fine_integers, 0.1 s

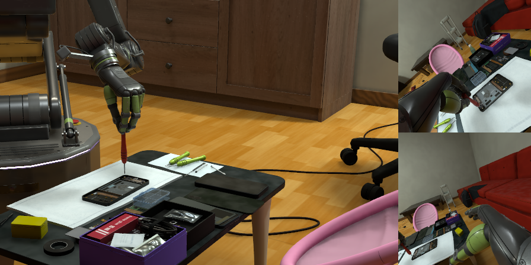R 579 -169 519, 6 86 -50, 97 6 22, 96, tips 15 -12 123, 21 106 124, 4 106 125, -13 107 122, -28 104 102. L 513 258 400, 13 2 -99, -81 -57 -11, 0, tips 13 -40 124, 24 -56 126, 6 -54 125, -11 -43 56, -22 -42 51. Camera 1878 70 796, -93 25 -28, 25 97 2
57925,-16908,51887,-14685,-17801,-10847,9600,1494,-1201,12307,2112,10564,12424,395,10632,12533,-1255,10667,12163,-2815,10435,10223,51311,25826,40039,-27139,14217,-1641,0,1290,-4040,12422,2400,-5555,12577,603,-5359,12483,-1059,-4337,5586,-2206,-4180,5108

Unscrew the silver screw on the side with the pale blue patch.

57932,-16895,51918,-14692,-17816,-10847,9600,1492,-1200,12307,2112,10562,12425,393,10631,12533,-1256,10666,12164,-2816,10434,10224,51267,26223,40165,-23976,19508,-1936,0,1665,-5078,12098,2154,-4573,12192,604,-5161,12390,-1079,-4359,5552,-2162,-4180,5114
